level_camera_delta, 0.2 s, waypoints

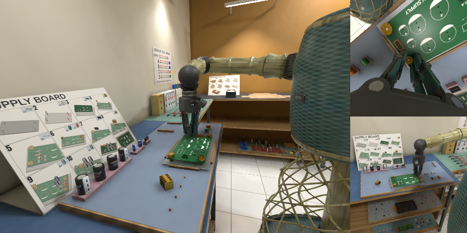R 55 234 679, 0 100 0, -92 0 -38, 19. Base. Camera 300, -1 24 97, 100 5 0

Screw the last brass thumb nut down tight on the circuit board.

R500500498500550500489 B500500500
